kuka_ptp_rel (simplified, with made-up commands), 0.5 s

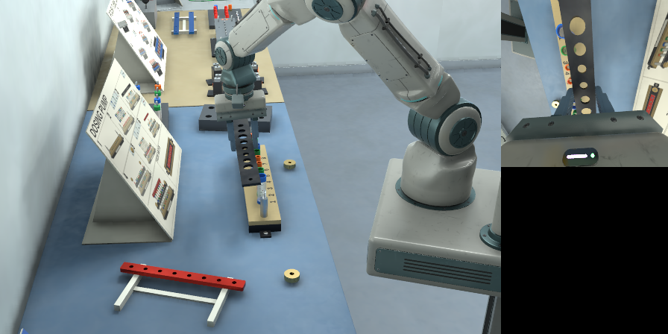R joints -41 37 -59 114 37 54 32, 494 -35 126, -7 -2 -100, 93 37 -7, 40. Torso joints 501. Base. Camera 64 1327 844, 26 -84 -48, -96 -29 -1

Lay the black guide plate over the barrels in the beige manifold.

PTP_REL {A1 0.50, A2 8.42, A3 -0.70, A4 -6.22, A5 -6.91, A6 12.32, A7 4.57}
GRIP(0.4)
SET_torso({t1 -0.9})
